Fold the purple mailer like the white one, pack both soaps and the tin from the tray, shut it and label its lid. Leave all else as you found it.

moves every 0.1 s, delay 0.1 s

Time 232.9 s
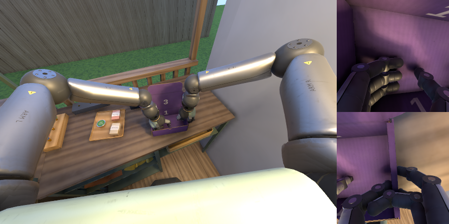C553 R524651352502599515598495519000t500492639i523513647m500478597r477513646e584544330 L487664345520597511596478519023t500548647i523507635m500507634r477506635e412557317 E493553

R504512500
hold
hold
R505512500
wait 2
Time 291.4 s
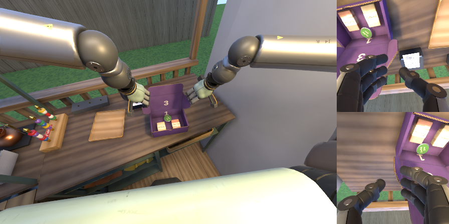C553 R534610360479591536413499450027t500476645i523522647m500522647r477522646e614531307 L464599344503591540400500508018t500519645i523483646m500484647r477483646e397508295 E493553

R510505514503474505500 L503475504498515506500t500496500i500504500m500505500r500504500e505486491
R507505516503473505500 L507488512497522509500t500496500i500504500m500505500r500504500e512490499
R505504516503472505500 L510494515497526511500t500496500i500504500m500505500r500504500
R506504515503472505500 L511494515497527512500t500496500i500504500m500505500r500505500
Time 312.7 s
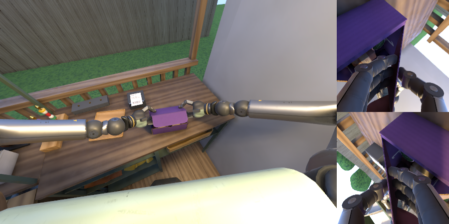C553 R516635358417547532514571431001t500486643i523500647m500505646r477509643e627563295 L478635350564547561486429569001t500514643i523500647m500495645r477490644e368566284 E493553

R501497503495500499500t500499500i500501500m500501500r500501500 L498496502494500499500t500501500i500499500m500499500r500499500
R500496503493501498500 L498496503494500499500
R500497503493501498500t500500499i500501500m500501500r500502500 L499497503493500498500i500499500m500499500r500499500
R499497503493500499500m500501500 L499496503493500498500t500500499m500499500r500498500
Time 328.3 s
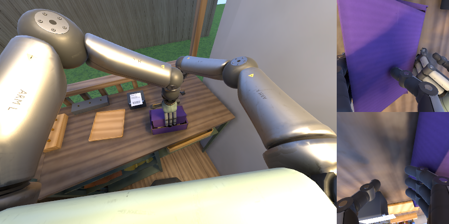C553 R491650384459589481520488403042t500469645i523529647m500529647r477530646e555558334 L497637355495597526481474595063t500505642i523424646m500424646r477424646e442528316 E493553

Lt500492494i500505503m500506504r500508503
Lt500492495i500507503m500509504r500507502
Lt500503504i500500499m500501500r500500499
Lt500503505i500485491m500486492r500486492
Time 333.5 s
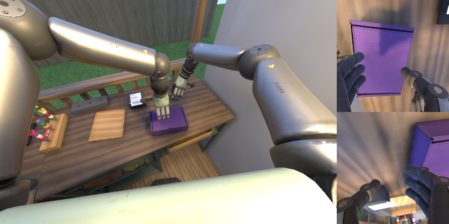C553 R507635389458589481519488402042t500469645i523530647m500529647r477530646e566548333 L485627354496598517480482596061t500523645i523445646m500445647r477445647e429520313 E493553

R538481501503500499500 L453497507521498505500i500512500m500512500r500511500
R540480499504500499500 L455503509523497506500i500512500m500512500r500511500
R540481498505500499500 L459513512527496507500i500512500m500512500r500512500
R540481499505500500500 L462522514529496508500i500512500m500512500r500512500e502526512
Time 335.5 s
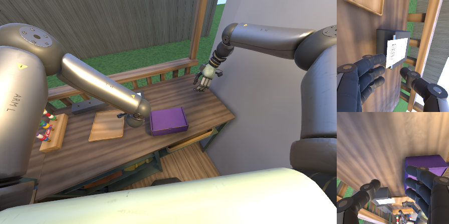C553 R541618391460591492518500402042t500469645i523530647m500529647r477530646e592535324 L448635366477557579484418555026t500522645i523479646m500479647r477479646e425533316 E493553

L495522511e477521499
L494521511500501500500e477520498
L495517511e479516497
L496512510e481511495
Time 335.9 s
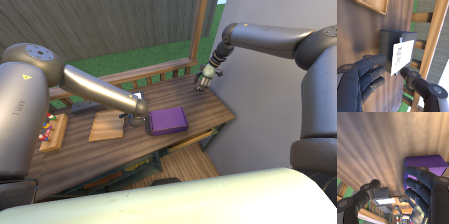C553 R541617391460591492518500402042t500469645i523530647m500529647r477530646e592535323 L447643371477557579484418555025t500522645i523479646m500479647r477479646e417543316 E493553

L497507509e485506495
L496504509e489501497
L496502509e490499496
L497501507e491500498
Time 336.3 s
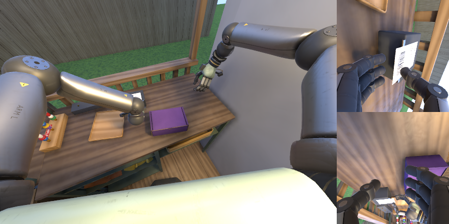C553 R541617391460591492518500402042t500469645i523530647m500529647r477530646e592535323 L445646376477557579484418555025t500522645i523479646m500479647r477479646e411548315 E493553

L498501503
L499500501
hold
hold
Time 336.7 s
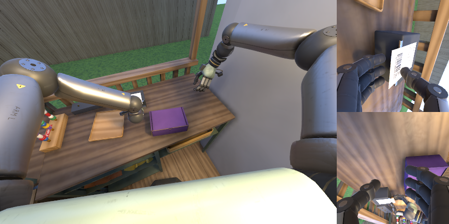C553 R541617391460591492518500402042t500469645i523530647m500529647r477530646e592535323 L445647378477557579484418555025t500522645i523479646m500479647r477479646e409549315 E493553

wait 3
L499500499
hold
hold
L499501499
hold
Lt500482497i500508501m500511499r500508501
Lt500480496m500516494
Li500509501m500516494r500509501
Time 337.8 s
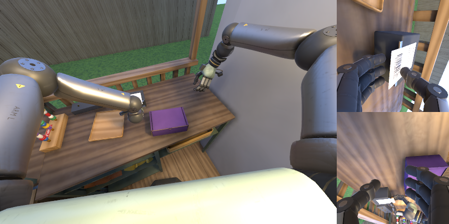C553 R541617391460591492518500402042t500469645i523530647m500529647r477530646e592535323 L445647378477557579484418555022t500520645i523480647m500481647r477480646e409549315 E493553

Li500507500m500516493r500507500
Lt500491497i500505499m500515492
Lt500487495
Lt500486494
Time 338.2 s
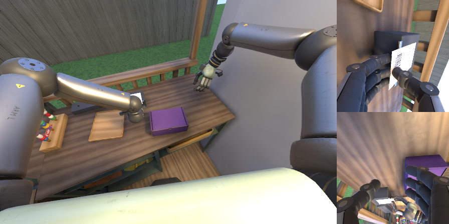C553 R541617391460591492518500402042t500469645i523530647m500529647r477530646e592535324 L445646378477557579484418555000t500508643i523489647m500492643r477489647e409549315 E493553

hold
Lt500488495m500515492
hold
hold
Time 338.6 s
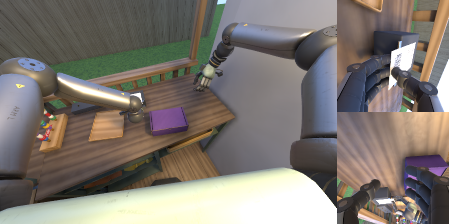C553 R541617391460591492518500402042t500469645i523530647m500529647r477530646e592535324 L444646378477557579484418555000t500506643i523490647m500491643r477490647e409549315 E493553

L500498498e494498497
L500494498e490499496
L500491497e490497495
L500488496e491495496
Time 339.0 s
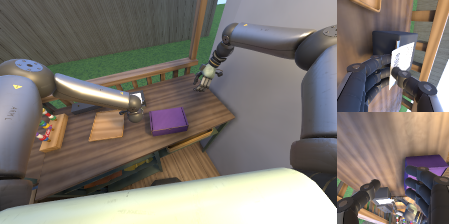C553 R541618391460591492518500402042t500469645i523530647m500529647r477530646e592535323 L445645378477557579484418555000t500506644i523490647m500491643r477490647e407549314 E493553

L501484494e493492497
L501481494
L501478493
L501475493
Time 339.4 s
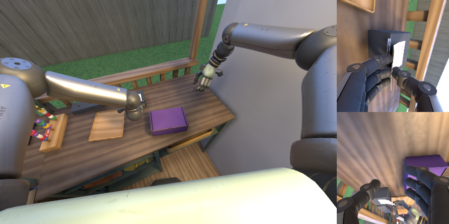C553 R541617391460591492518500402042t500469645i523530647m500529647r477530646e592535324 L445638377478557579484418555000t500505644i523490647m500493642r477490647e404547313 E493553

L501469494e499475496
L501468494e502470496
L501480495
L500494497
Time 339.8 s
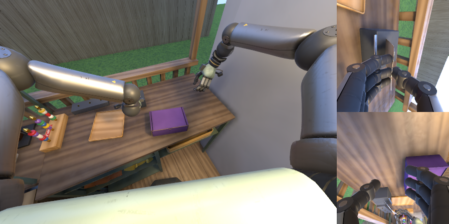C553 R541618391460591492518500402042t500469645i523530647m500529647r477530646e592535323 L446625374478557579484418555000t500505644i523490647m500493642r477490647e404539311 E493553

hold
L499501500
hold
hold
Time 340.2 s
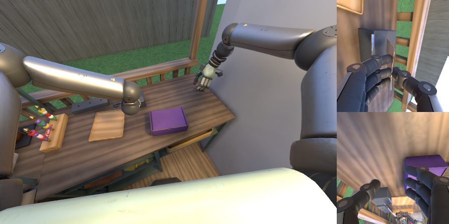C553 R541618391460591492518500402042t500469645i523530647m500529647r477530646e592535324 L446624374477557579484418555000t500505644i523490647m500493642r477490647e404538311 E493553

L509501493500511500500
L518502487500523500500
L519501484500527500500e455486470
L519499485500527500500e462483470
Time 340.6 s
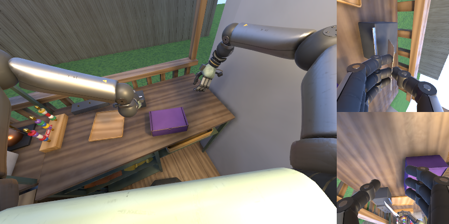C553 R541618391460591492518500402042t500469645i523530647m500529647r477530646e591535323 L450624371490558581493418557000t500505644i523490647m500493642r477490647e396537307 E493553

L520499486500527499500
L523500485500529499500e462505470
L525500485501532499500e461522470
L525499485501533499500e463529470
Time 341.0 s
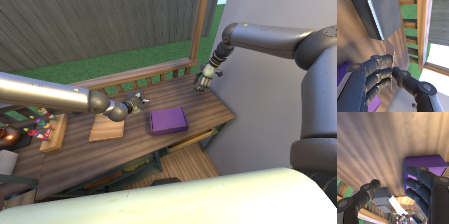C553 R541617391460591492518500402042t500469645i523530647m500529647r477530646e592535324 L460624365522559578516419556000t500505644i523490647m500493642r477490647e381535296 E493553

L524499485501533500500e472529475
L524500484501533500500e483526483
L525501485501533499500e493515493
L526500486500532499500e504501505
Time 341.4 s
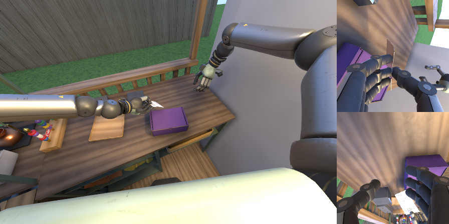C553 R541617391460591492518500402042t500469645i523530647m500529647r477530646e592535324 L472623359557558559540418542000t500505644i523490647m500493642r477490647e370547286 E493553

L527500486500532500500e512493514
L527500486500532500500e518491520
L524501487500528500500
L514500492500516500500
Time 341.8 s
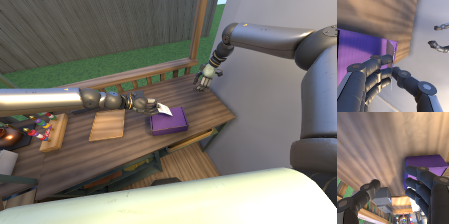C553 R541617391460591492518500402042t500469645i523530647m500529647r477530646e592535324 L484623352578557526554418519000t500505644i523490647m500493642r477490647e374547291 E493553

hold
hold
L499501498
L500503499
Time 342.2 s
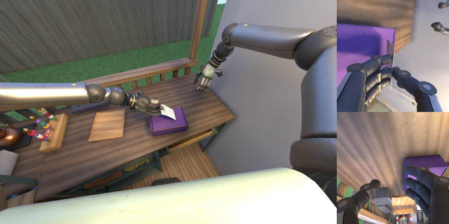C553 R541617391460591492518500402042t500469645i523530647m500529647r477530646e592535324 L487623350581557515556418511000t500505644i523490647m500493642r477490647e377547294 E493553

L504510499
L506515499500500501500
L503515499500500503500
L499512499500500504500
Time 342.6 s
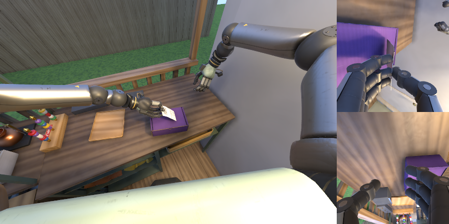C553 R541617391460591492518500402042t500469645i523530647m500529647r477530646e592535324 L489627350580558515557418511000t500505644i523490647m500493642r477490647e378549296 E493553

L496512498499500505500
L495511498499500506500
L495510498499500506500
L495511498499500506500
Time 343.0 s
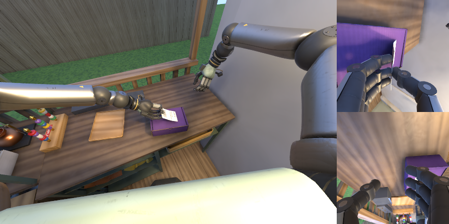C553 R541617391460591492518500402042t500469645i523530647m500529647r477530646e592535324 L487632349576564514563423511000t500505644i523490647m500493642r477490647e380548298 E493553

L496511498499500505500
L496510498499500504500
L497509498500500504500
L497509499500500504500
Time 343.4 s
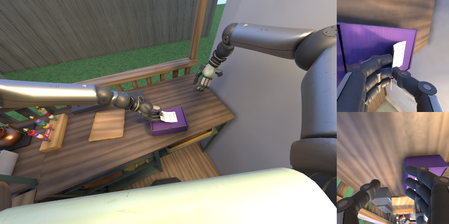C553 R541617391460591492518500402042t500469645i523530647m500529647r477530646e592535324 L485636349571569513568428513000t500505644i523490647m500493642r477490647e382547299 E493553

L498510499500500503500
L498509499500499502500
hold
hold
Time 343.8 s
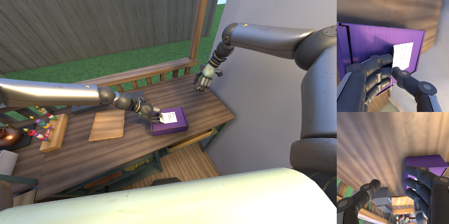C553 R541617391460591492518500402042t500469645i523530647m500529647r477530646e592535324 L484640349568573513571431513000t500505644i523490647m500493642r477490647e384547301 E493553

hold
Lt500512501m500501500
Lt500518502
Lt500522504
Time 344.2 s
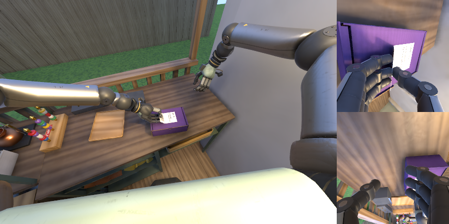C553 R541617391460591492518500402042t500469645i523530647m500529647r477530646e592535324 L484640349567573513572431513000t500509644i523490647m500493642r477490647e384548301 E493553

Lt500524503m500499500
Lt500523501
Lt500521499
Lt500518498
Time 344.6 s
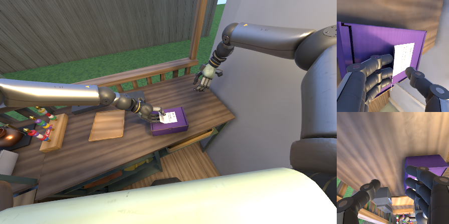C553 R541617391460591492518500402042t500469645i523530647m500529647r477530646e592535324 L484640349567573513572431513024t500534647i523490647m500493642r477490647e384547301 E493553

Lt500511499
Lt500506499
hold
hold
L501500499498500507500e513483508
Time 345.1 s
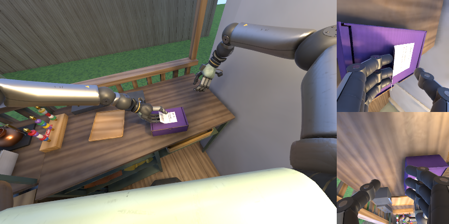C553 R541617391460591492518500402042t500469645i523530647m500529647r477530646e592535324 L484640349567573513572431513037t500548646i523490647m500493642r477490647e384547301 E493553

L502500499497500514500
L504500499497500517500
L504500499497500517500
L503500499497500517500
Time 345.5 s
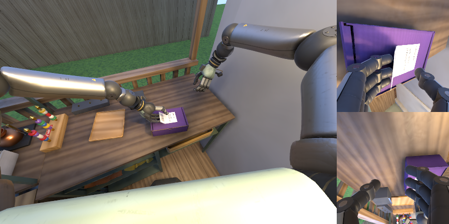C553 R541618391460591492518500402042t500469645i523530647m500529647r477530646e592535324 L485641349554583511582445515038t500548646i523490647m500493642r477490647e392540305 E493553

L502500499497500517500
L502501499496500516500
L502503499496500516500
L503504499497500517500
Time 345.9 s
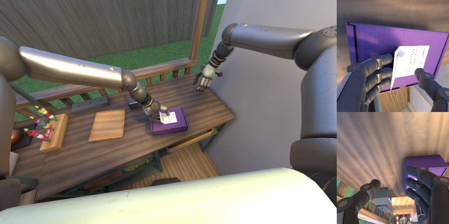C553 R541618391460591492518500402042t500469645i523530647m500529647r477530646e592535324 L485641349532595506593467517037t500548646i523490647m500493642r477490647e408532311 E493553

L503505499497500517500
L503507499497500517500
L503507499497500515500
L502505499498500509500
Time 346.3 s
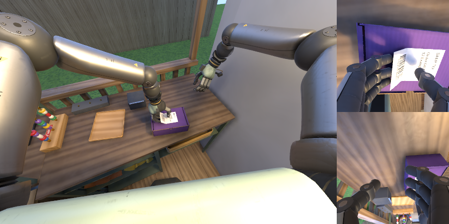C553 R541618391460591492518500402042t500469645i523530647m500529647r477530646e592535324 L485643349507600501598493518038t500548646i523490647m500493642r477490647e427529315 E493553

hold
hold
hold
hold
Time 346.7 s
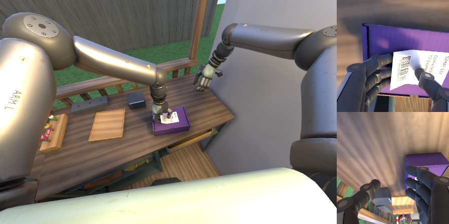C553 R541618391460591492518500402042t500469645i523530647m500529647r477530646e592535324 L485644349499600500598501519038t500548646i523490647m500493642r477490647e434529316 E493553

hold
L499502499
L499503499
hold
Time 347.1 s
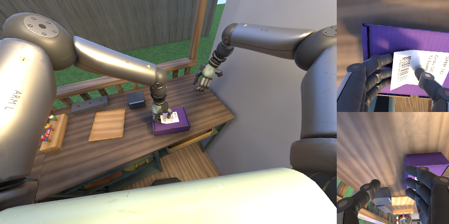C553 R541618391460591492518500402042t500469645i523530647m500529647r477530646e592535324 L485644349499600500598501518038t500548646i523490647m500493642r477490647e434529316 E493553

hold
L499504499
L500505499i500499501
hold
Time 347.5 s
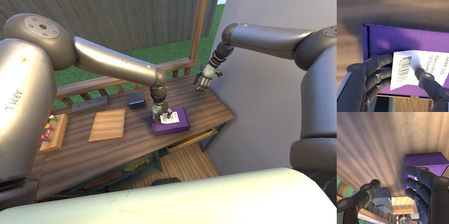C553 R541618391460591492518500402042t500469645i523530647m500529647r477530646e592535324 L485644349499600500598501519038t500548645i523491646m500493642r477490647e434529316 E493553

Lt500500501i500498502r500500499
hold
Li500498503
Li500489501m500490501r500491500
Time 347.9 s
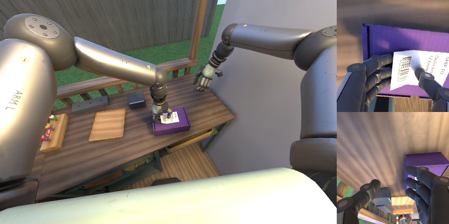C553 R541618391460591492518500402042t500469645i523530647m500529647r477530646e592535324 L486644349499600500598501519038t500548646i523491647m500492642r477491646e434529317 E493553

Lt500501500i500491500m500491500r500490500
Lt500502499i500486503m500485504r500484503
L497505498499500501500t500504499i500483504m500483505r500483504
Lt500505499i500483504m500484504r500483503
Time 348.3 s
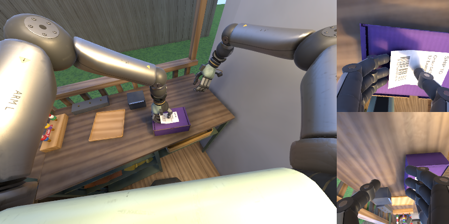C553 R541618391460591492518500402042t500469645i523530647m500529647r477530646e591535324 L486644349500600500598500518045t500547646i523485646m500484643r477481647e433529316 E493553

Lt500502500i500483504m500487501r500482503
L496506498t500499500i500482503m500489499r500482502
Li500482503m500489499r500482501
Li500482502m500488498r500482500
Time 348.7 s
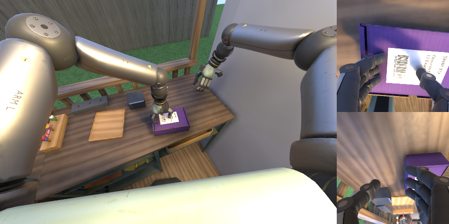C553 R541618391460591492518500402042t500469645i523530647m500529647r477530646e591535324 L486644349499600500598501518066t500551645i523479648m500467647r477470649e434529316 E493553

Li500482502m500488498r500482500
Li500482502m500488498r500482499
hold
Li500482501m500493498r500492496
